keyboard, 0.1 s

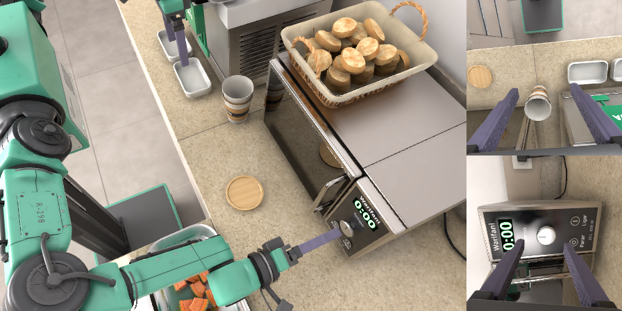R 192 644 167, 90 14 42, -18 98 5, 60. L -133 489 566, 0 100 0, -42 0 91, 80. Camera 791, -1 87 49, 100 1 0

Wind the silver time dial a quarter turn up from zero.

R> d2 w1
